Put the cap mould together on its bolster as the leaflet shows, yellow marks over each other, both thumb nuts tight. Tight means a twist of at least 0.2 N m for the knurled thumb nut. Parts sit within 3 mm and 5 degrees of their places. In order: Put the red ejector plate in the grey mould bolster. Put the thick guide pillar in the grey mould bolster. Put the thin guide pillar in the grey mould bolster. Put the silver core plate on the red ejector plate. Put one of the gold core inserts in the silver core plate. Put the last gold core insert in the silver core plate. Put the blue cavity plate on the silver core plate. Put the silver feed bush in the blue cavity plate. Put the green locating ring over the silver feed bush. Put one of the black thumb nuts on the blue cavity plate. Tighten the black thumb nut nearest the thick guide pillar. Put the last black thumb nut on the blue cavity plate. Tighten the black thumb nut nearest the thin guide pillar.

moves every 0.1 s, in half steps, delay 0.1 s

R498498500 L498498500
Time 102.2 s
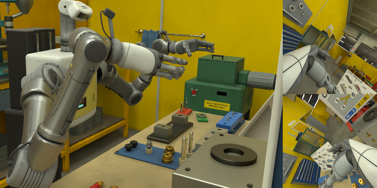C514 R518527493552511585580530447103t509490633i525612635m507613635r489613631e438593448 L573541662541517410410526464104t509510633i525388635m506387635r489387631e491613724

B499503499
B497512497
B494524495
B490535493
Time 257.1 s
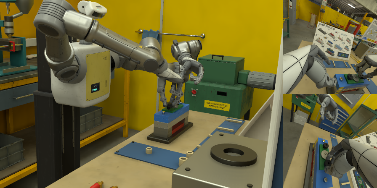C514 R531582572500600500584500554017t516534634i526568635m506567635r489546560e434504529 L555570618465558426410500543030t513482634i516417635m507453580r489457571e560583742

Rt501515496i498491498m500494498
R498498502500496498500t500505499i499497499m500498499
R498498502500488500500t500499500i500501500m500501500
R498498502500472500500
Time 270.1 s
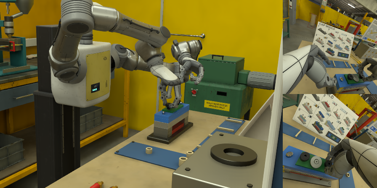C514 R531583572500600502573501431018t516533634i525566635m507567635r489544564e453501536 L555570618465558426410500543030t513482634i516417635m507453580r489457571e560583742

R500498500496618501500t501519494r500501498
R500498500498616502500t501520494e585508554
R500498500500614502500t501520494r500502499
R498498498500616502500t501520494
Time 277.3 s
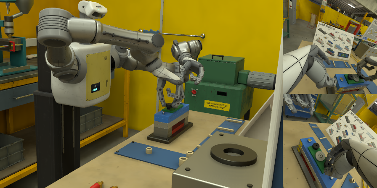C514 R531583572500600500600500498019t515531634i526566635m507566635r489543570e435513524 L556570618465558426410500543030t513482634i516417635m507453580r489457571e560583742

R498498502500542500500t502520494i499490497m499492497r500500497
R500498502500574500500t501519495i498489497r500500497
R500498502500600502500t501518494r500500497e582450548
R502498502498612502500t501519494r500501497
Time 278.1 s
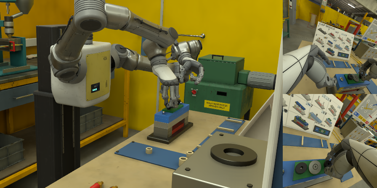C514 R531583572501600501531501405017t515532634i526566635m506565634r489545562e460500540 L555570618465558426410500543030t513482634i516417635m507453580r489457571e560583742

R500500500498616502500t501520494e584510550
R500500500498616502500t501520494r500501499
R500500500500616502500t501520494r499501499e557520532
R498500500500616500500t501520494e541514529
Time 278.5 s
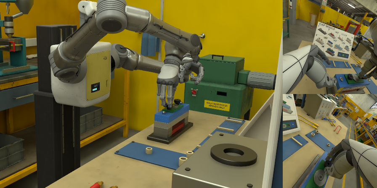C514 R531583572500600500450500413017t516532634i526566636m506565635r489546561e476501550 L556570618465558426410500543030t513482634i516417635m507453580r489457571e560583742

R498498500500616500500t501520494
R498498498500616500500t501520494e520530492
R498500498500616500500t501519494i498489496
R498500498500616500500t501519493
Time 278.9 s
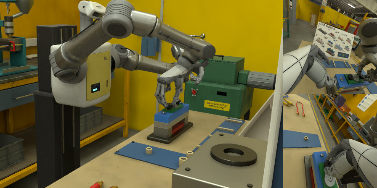C514 R531583572500600499402500479017t516532634i526567636m506565635r488546560e482505553 L556570618465558426409500543030t513482634i516417635m507453580r489457571e560583742

R498500498500618498500t500519494
R496500497502618498500t500519494
R496498499502616498500t500519494
R496498499502616498500t500519494
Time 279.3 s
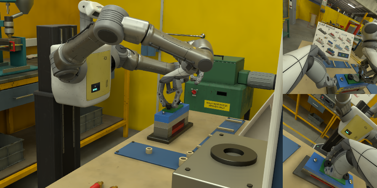C514 R531583572499600499420500559017t516532634i526566635m506565635r488546560e477510544 L556570618465558426410500543030t513482634i516417635m507453580r489457571e560583742

R496498499502618498500t500519494m501494498
R496498499502618498500t500519494e405514444
R496498499500616498500t500519494
R496500499500616498500t500519494e400506459
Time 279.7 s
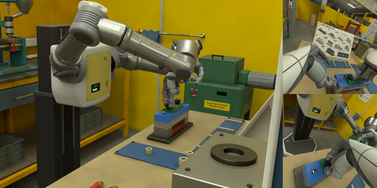C514 R531583572499600499491501600017t516532634i526566635m507565635r488546560e460510533 L556570618465558426410500543030t513482634i516417635m507453580r489457571e560583742

R496500499501616496500t500519494e404500470
R498498500503618496500t500519494e415486487
R498498502503614496500t500519494
R498498502503578496500t500519494
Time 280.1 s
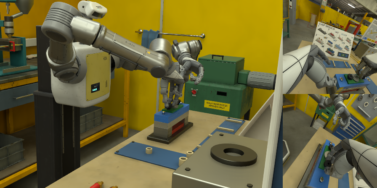C514 R531583572499600500568501573017t516532634i526567635m507565635r488546560e440509527 L555570618465558426410500543030t513482634i516417635m507453580r489457571e560583742

R497498504501534496500t500519494
Rt500519494
Rt500519494
Rt500516495i498490497m500495498
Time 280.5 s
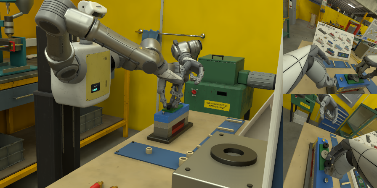C514 R531583572500600501584500554017t516532634i526567635m507565635r488546560e435503530 L555570618465558426410500543030t513482634i516417635m507453580r489457571e560583742

R499498504500496500500t500507498i499496499m500498499
R500498502500492500500t500499500i500501500m500501500e508518489
R500498502500476500500e512538480
R498496502500456500500i500501500m500501500
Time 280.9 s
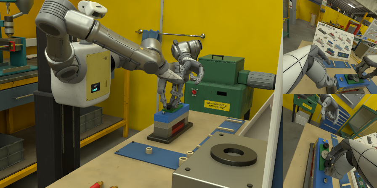C514 R531583572500600500582500558020t515530634i526568636m507566635r488546560e435504529 L555570618465558426410500543030t513482634i516417635m507453580r489457571e560583742

R498496500500426502500t500500499i500501500m500501500
R500496500500402502500t500499500i500502500m500502500
R500498502500390500500t499495500i500507500m500508500r500499502
R500498502502386500500t499495501i499508500m500510500r500499506
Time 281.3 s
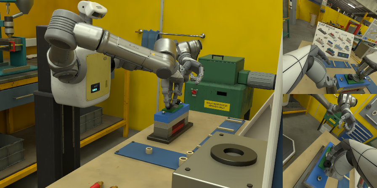C514 R531582572500600499537501593023t515530634i526570636m507568635r488546560e443514525 L556570618465558426409500542030t513482634i516417635m507453580r489457571e560583742

R500498502502384502500m500507500r500499507
R499498504500384502500i499502500m500502500r501499506e612514541
R499500504498384502500i500499500r501499505e606500552
R499498504498384502500r501499504
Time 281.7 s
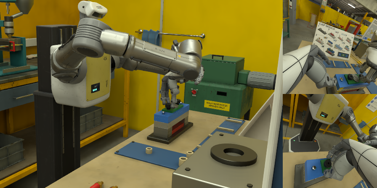C514 R531582572501600501455500589035t514525635i525577636m507576635r489545567e462519530 L556570618465558426410500543030t513482634i516417635m507453580r489457571e560583742

R500498502498386502500r500499503e586494559
R500498502496386501500
R500498502496384501500e556470563
R499498504496384501500e541444570
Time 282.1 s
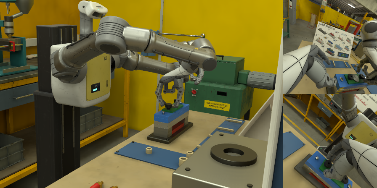C514 R531582572501600501404500526034t514525635i526576636m507576635r489543571e478518540 L556570618465558426410500543030t513482634i516417635m507453580r489457571e560583742

R497496504496386501500e523432566
R496496501496386499500
R496496499496384499500e491462523
R498498498496384499500
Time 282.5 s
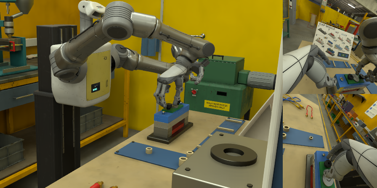C514 R531582572500600501416501446034t514525635i526576636m507576635r489543571e482507551 L556570619465558426410500543030t513482634i516417635m507453580r489457571e560583742

R498496500498384500500e468468497
R498496500498386500500
R496496499498386498500
R496498499498384498500
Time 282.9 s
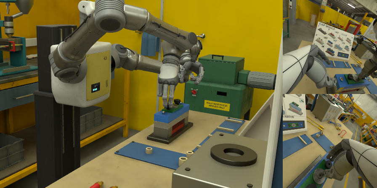C514 R531582572499600500484500401034t514525635i526576636m507576635r489543571e475500550 L556570618465558426410500543030t513482634i516417635m507453580r489457571e560583742

R498496500500384498500
R498496502500384498500
R496498499500386498500
R494498499500386498500
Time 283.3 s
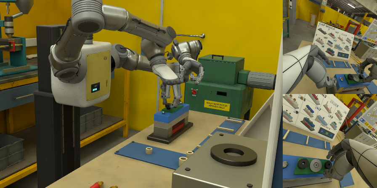C514 R531582572499600500563501422034t514525635i526576636m507576635r489543571e458501538 L556570618465558426410500543030t513482634i516417635m507453580r489457571e560583742

R496498499502388498500e400550441
R496500499502392498500
R498500500503420496500
R500498500503462495500
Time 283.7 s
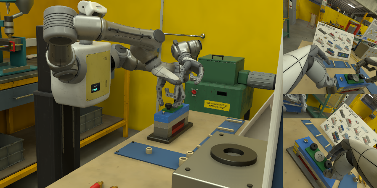C514 R531583572498600498598502482034t514525635i526576636m507576635r489543571e439511526 L555570618465558426410500543030t513482634i516417635m507453580r489457571e560583742

R500498502
hold
hold
hold
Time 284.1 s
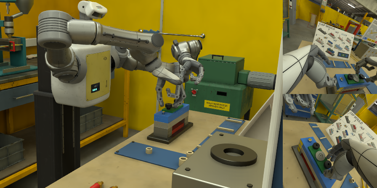C514 R531583572500600499600500498034t514525635i526576636m507576635r489543571e435514524 L555570618465558426410500543030t513482634i516417635m507453580r489457571e560583742

hold
hold
R498498502
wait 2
Rt501503500i500497500m500498500
Rt501506500i500494500m500495500
Rt501506500i500494500
Rt501505500i500494500m500495500
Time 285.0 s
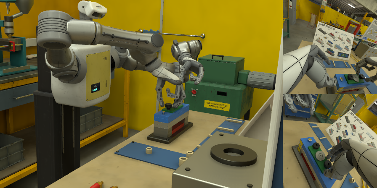C514 R531583572500600500600500498030t515528635i526573636m507574635r489543571e435514524 L555570618465558426410500543030t513482634i516417635m507453580r489457571e560583742

Rt501505500i500494500m500495500
Rt500500499i500494500m500495500
Ri500499499m500495500
R498500502t501503499i499497499m500499500
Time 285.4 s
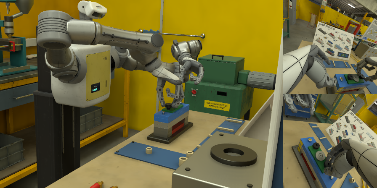C514 R531583572500600500600500498021t515531635i526567636m507568635r489543571e435514524 L555570618465558426410500543030t513482634i516417635m507453580r489457571e560583742

Rt502517496i499492497m499495497r500500499
Rt503527492i498486496m499491495r500500497
R498498502500506500500t503525493
R500498502500526502500t502523492r500500497e520480512
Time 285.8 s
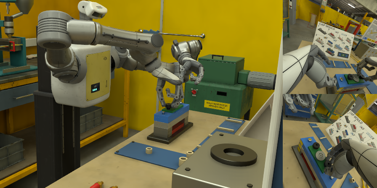C514 R531583572500600500600500498018t516533634i526567636m506566635r489543570e435514524 L555570618465558426410500543030t513482634i516417635m507453580r489457571e560583742

R500498502500550502500t502523492i497485495r500500497
R500498502500580500500t502525491m500490496r500500497
R500498502498602500500t503528489i496484494m500489495r500500497
R500498502498612502500t503531488i496482494m500488495r500501497e607452563
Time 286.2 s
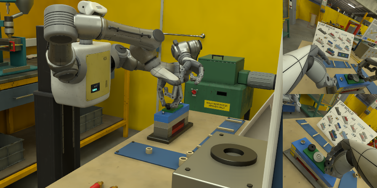C514 R531583572499600501593501464016t516533634i527566636m506566634r489543566e441509528 L555570618465558426410500543030t513482634i516417635m507453580r489457571e560583742

R502498500498614502500t503531488i496482493r500501497
R500498500496614501500t503531488r500501497
R500500500496614501500t503531487r500501498e601490564
R498500500498614502500t503532487r500501498
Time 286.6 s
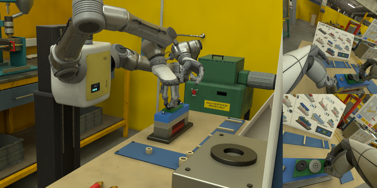C514 R531583572500600501547501412016t516533634i526566636m507566635r489544563e461501540 L556570618465558426410500543030t513482634i516417635m507453580r489457571e560583742

R498498500498614502500t503532487r500502499
R498500500500614502500t503531487e564508546
R498500500500614502500t503532487e553504542
R498498500500614500500t503531487
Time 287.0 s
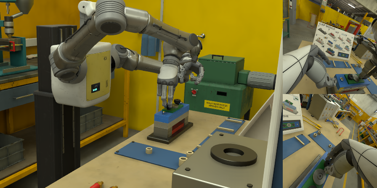C514 R531583572500600500457500410016t516533634i526566636m507566635r489546560e476502550 L556570618465558426410500543030t513482634i516417635m507453580r489457571e560583742

R496500499500614500500t503531487
R496500497500614500500t503531488e517534489
R496500497500614500500t503531487
R496500499500614500500t503531488
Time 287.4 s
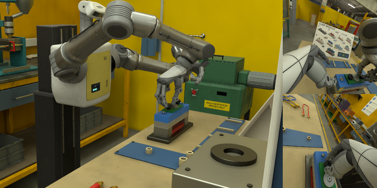C514 R531583572500600500405500470016t516533634i526566636m507566635r489547561e482506552 L556570618465558426410500543030t513482634i516417635m507453580r489457571e560583742

R496500499502614500500t503531488
R496500499502614498500t503531488
R496500497502614498500t503531488
R496500499502614498500t503531488
